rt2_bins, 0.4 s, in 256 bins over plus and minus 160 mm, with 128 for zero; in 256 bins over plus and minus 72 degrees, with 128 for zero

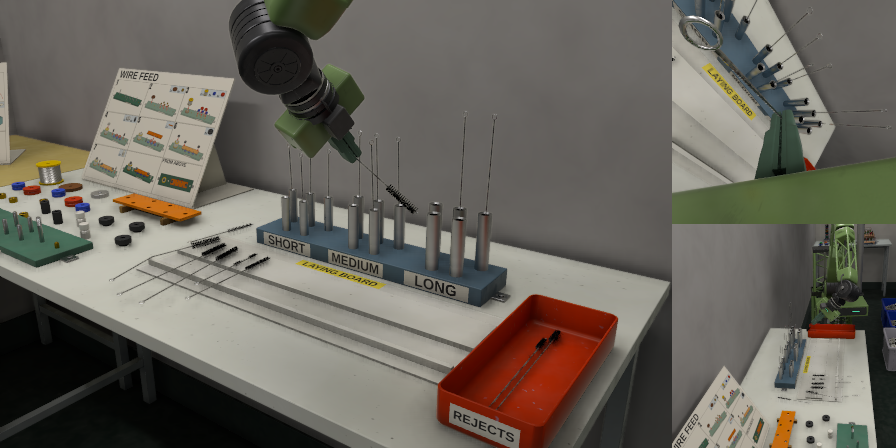R 803 -193 989, -10 -70 -70, -41 -61 67, 0. Base. Camera 401 610 1206, 45 -83 -33, -88 -47 -1

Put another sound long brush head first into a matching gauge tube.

0 87 85 156 132 83 80 255 128 128 128
